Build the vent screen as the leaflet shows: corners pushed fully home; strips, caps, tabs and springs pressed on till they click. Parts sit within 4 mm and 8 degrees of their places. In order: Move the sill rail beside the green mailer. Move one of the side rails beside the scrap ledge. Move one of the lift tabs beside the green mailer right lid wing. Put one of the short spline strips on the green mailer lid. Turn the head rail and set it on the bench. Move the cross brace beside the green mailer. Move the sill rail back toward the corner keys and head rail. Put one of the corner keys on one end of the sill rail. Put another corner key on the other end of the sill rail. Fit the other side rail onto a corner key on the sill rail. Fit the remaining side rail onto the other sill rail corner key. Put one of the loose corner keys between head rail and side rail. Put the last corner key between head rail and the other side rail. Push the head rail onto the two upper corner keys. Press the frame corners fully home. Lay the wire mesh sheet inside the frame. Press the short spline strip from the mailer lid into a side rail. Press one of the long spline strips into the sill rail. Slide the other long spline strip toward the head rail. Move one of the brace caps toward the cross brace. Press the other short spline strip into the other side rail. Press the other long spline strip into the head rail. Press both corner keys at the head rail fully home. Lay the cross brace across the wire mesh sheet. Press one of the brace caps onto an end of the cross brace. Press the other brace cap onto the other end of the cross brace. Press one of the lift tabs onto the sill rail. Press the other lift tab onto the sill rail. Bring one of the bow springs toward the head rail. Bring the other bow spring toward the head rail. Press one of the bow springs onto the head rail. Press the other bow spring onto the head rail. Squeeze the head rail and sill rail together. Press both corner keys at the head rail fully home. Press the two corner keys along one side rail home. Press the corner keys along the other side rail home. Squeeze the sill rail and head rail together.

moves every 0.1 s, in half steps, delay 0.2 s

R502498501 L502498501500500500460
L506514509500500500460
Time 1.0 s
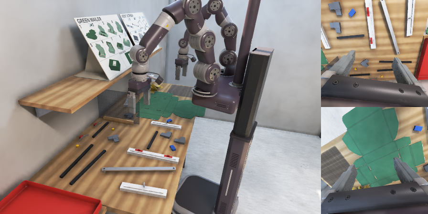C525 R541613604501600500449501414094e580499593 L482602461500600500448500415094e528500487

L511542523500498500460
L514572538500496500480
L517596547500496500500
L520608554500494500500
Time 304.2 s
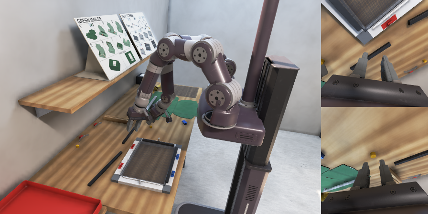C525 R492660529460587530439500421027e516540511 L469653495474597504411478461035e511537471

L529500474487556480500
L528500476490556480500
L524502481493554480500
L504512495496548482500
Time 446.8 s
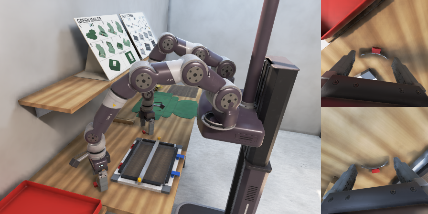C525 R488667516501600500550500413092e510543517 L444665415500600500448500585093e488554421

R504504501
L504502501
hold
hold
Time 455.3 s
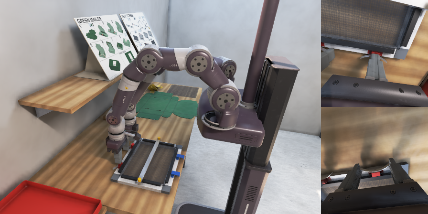C525 R467664477500600500525500597070e512555494 L459660440500600500474500403000e494543437

L503506502
L502508501
L503512500
L503516500
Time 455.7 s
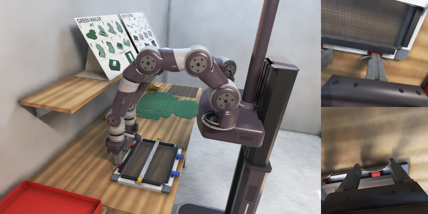C525 R467664477500600500525500597070e512555494 L459660440500600500474500403000e494543437

L503520500
hold
hold
R502492501 L503512500
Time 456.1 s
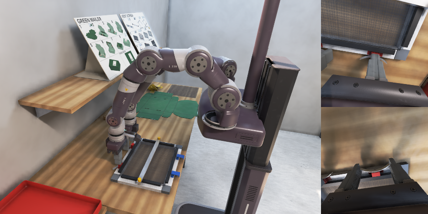C525 R467664477499600500525500597070e511555494 L459661440500600500474500403000e493544437

R502484501 L503506500
R502480501 L502502501
R503480500 L502496501
L502482501
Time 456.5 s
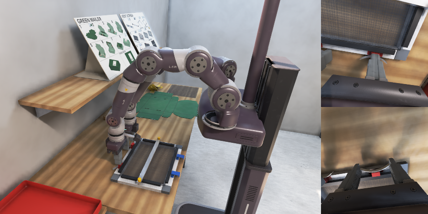C525 R467662477500600500525500597070e512553494 L459661440501600500474500403000e494544437

L503466502
L503462502
L504468501
L502482501
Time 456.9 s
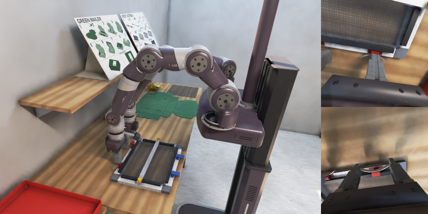C525 R467661477500600500525500597070e512552494 L459657440500600500474500403000e495539437

L502492501
hold
R502498501
hold
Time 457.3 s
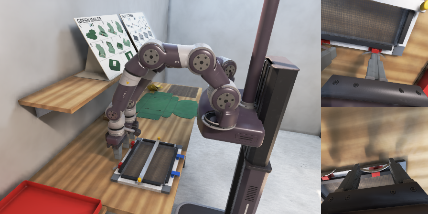C525 R467661477500600500525500597070e512552494 L459654440500600500474500403000e496538437

R500500503
R500504503
R500508503
R503508502
hold
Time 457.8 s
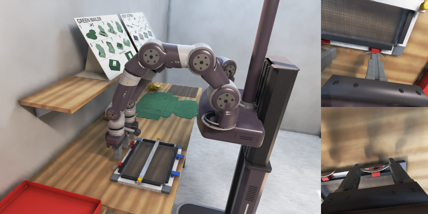C525 R467661477500600500525500597070e512553494 L459654440500600500474500403000e496538437

R503502500
R503502500
R502504501
R502504501
